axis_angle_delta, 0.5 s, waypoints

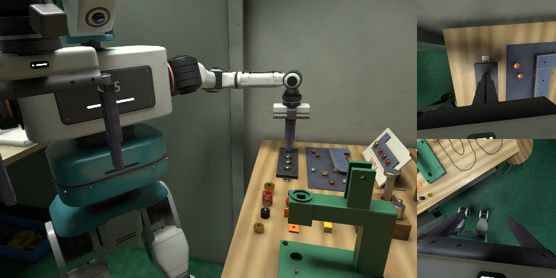R 349 -133 306, 0 0 -100, 0 -100 0, 128. L 99 658 41, 0 0 -100, 73 68 0, 2. Base. Camera 745 -165 485, -77 53 -37, 58 81 -5

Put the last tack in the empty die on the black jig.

left position: 0.0 0.0 -0.2; rotation: 0.05 -1.00 0.01 0.5; gripper: 1.6
base: 0.0 0.0 0.0
